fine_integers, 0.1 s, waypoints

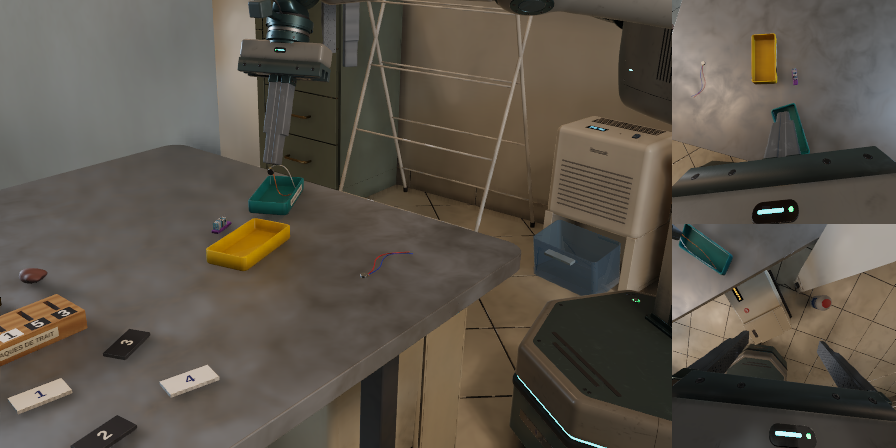R 672 -162 182, 0 0 -100, 0 -100 0, 128. L 843 95 81, 21 32 -92, 83 -56 0, 0. Camera 1034 1140 414, -24 -89 -38, -96 26 1
67219,-16182,18235,-31414,-11,33,12800,84345,9504,8067,-25760,-13648,-5090,0

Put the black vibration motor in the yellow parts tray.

67229,-16114,18236,-31420,-15,19,12800,84347,9537,8218,-25861,-13643,-5050,100
